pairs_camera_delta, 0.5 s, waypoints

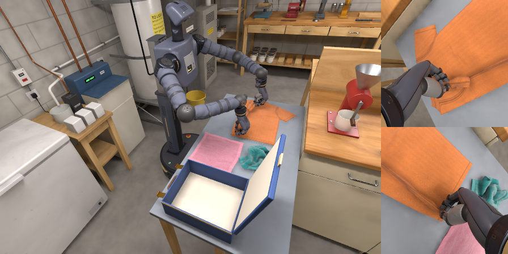R 290 17 1214, -36 55 75, 82 57 -3, 2, tips 15 41 123, 21 57 124, 4 59 125, -13 54 121, -28 56 109. L 460 -165 1384, -36 55 75, -82 -58 3, 0, tips 16 -41 123, 21 -57 125, 4 -56 125, -12 -53 121, -27 -55 109. Base. Camera 854, -9 -76 -64

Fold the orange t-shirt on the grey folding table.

R: position x=+5 y=+7 z=+3 rotation rx=+1.1 ry=-1.7 rz=+1.8 grip=-2 thumb thumb_x=+0 thumb_y=+2 thumb_z=-1 index index_x=+0 index_y=-1 index_z=+0 middle middle_x=+0 middle_y=+0 middle_z=+0 ring ring_x=+0 ring_y=+0 ring_z=+0 little little_x=+0 little_y=+0 little_z=+0 | L: position x=+13 y=+17 z=+7 rotation rx=+1.5 ry=-1.6 rz=+1.6 grip=-1 thumb thumb_x=+0 thumb_y=-3 thumb_z=-1 index index_x=+0 index_y=+2 index_z=-1 middle middle_x=+0 middle_y=+0 middle_z=+0 ring ring_x=+0 ring_y=+0 ring_z=+0 little little_x=+0 little_y=+0 little_z=+0 | base forward=+0 left=+0 turn_left=+0.0
